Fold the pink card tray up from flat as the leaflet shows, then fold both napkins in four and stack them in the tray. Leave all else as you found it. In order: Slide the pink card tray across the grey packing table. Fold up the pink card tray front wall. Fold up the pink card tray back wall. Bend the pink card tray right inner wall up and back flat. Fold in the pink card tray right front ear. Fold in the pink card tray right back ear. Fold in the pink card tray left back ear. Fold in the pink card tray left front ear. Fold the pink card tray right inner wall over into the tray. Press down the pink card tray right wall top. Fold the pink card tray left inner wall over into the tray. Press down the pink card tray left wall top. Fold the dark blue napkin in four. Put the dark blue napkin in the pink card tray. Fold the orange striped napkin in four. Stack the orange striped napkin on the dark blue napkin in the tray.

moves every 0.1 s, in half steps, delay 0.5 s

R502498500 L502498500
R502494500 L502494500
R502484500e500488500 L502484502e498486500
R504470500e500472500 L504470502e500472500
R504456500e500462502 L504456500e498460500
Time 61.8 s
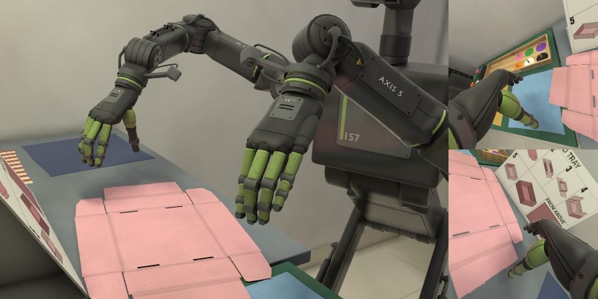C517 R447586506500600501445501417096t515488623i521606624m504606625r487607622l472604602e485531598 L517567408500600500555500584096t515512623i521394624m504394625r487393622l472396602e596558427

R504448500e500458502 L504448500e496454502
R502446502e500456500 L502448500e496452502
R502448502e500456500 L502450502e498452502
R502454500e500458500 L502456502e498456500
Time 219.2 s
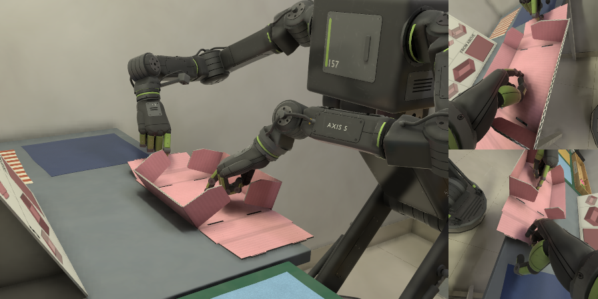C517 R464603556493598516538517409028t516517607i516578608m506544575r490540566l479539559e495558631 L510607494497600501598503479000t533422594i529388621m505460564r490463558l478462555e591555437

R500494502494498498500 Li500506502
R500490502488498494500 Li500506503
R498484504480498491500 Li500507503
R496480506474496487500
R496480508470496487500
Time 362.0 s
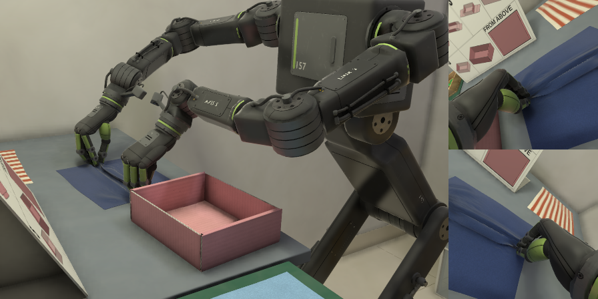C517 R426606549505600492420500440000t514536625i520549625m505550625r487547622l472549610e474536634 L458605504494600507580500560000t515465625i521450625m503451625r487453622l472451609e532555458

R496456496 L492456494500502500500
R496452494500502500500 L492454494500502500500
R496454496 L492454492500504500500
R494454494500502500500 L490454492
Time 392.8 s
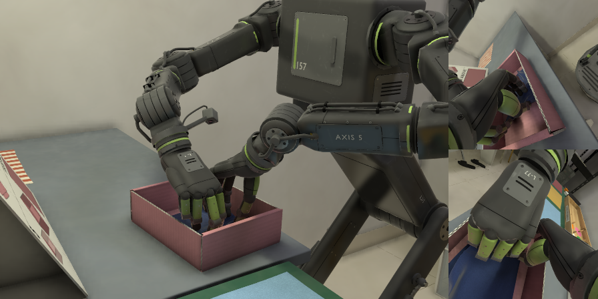C517 R494600452503600501563499422021t515529624i524565625m506565625r490540563l478540557e475549543 L507600465489599495562503421021t515471624i521435625m504435625r488435622l472434609e592541417

R498448504 L498448504
R500466502 L500468504
L500488504
hold
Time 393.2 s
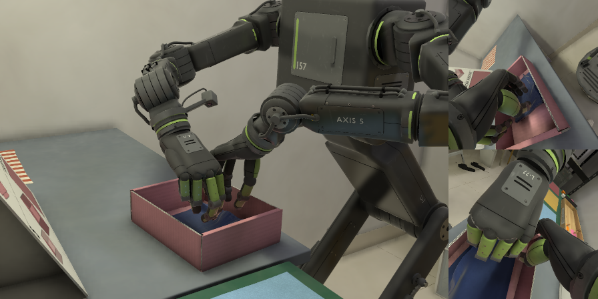C517 R494591452503600501562499422020t515529624i524565626m506564625r490540566l479540559e473544544 L507591466488599495562503421020t515471624i521436625m504435625r488435622l472433609e593538416

L500498502
R498498506500502500500t500493500i500507500m500507500
R487496518500506500500t500481500i500519500m500519500
R471494531500514500500t500471500i500529500m500529500
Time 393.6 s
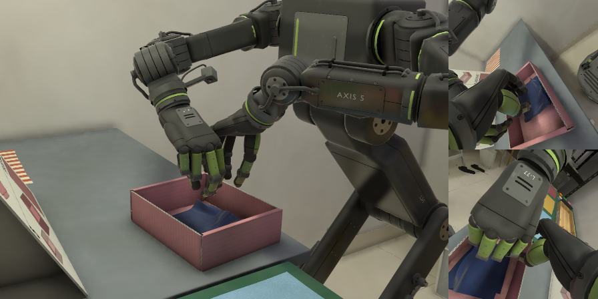C517 R494581453503600501562499422020t515529624i524564625m506564625r490540566l478539559e471539544 L507582466488599495562503421020t515471624i521436625m504435625r488435622l472433609e592534415

R451490547500522500500t500467499i500533499m500534500
R438488562500528500500t500476499
R432488568502532500500e466492579
R434488566502532500500i500503499e470484579 L500498504500498500500
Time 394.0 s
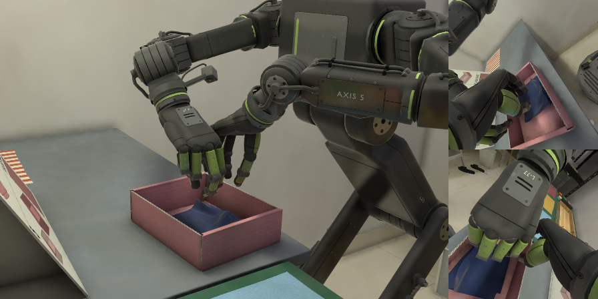C517 R493581453503600501561499421028t515526624i524568625m506569625r490540566l478539559e471539544 L507581466488599495562503421020t515471624i521436625m504435625r488435622l472433609e592534415

R434488564500532502500i500501500e476488575 L498498504500494500500
R436492564502532500500e482492575 L494498506502488500500
R440498560502532500500 L488498510502478500500
R446502554502530500500 L484500512504472500500
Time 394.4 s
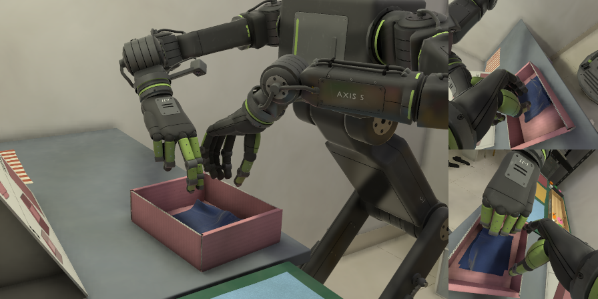C517 R482580464504600501546499411096t515489623i524604625m507605626r490540566l478539559e465539556 L507581466488599495562503421020t515471624i521436625m504435625r488435622l472433609e592534415

R447504552502530502500 L482500515504470502500
R447506552502532502500 L482502515504470502500
R449506551502532500500 L482500515502470500500
R449506549502530500500 L482500513502470500500e478502503
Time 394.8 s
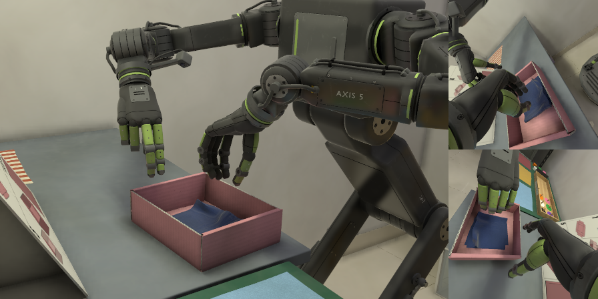C517 R467578478504600501523500403096t515488623i524606624m507606625r490540566l478539559e459536573 L506582467489599495567504426020t515471624i521436625m504435625r488435622l472433609e592534415

R447506550502532502500 L484500512504470500500
R449506549502532502500 L484500512504470500500
R449506549502532500500 L484500512504470500500
R449504549502530500500 L484500512504470502500
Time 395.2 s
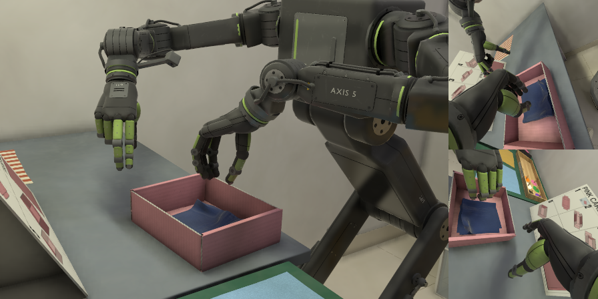C517 R456579488503600501500501400096t515488623i524606624m507606625r490540566l478539559e458536586 L502582469489599496582506443020t515471624i521436625m504435625r488435622l472433609e589536416

R449504549502530502500 L484502512504468502500
R449504549502532502500 L482500513502470500500
R449504549502532502500 L482500513502470500500
R449506551502532502500e505492526 L484500512504470500500
